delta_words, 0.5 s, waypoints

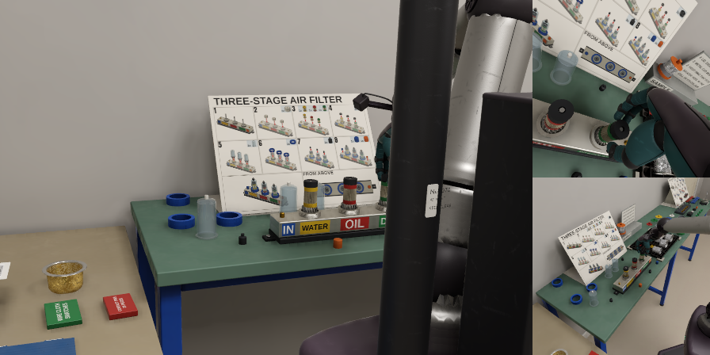R 267 292 1239, 1 100 -2, -7 2 100, 34, tips 16 23 124, 24 71 125, 7 71 126, -10 41 66, -21 39 60. Base. Camera 409, 0 23 97, 100 -2 0

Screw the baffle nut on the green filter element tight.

R right 2 up 4 away 3 tipaway 1 ccw 67 tipleft 1 open 1t500500500i500500500m500500500r500500499l501500500 B500500500
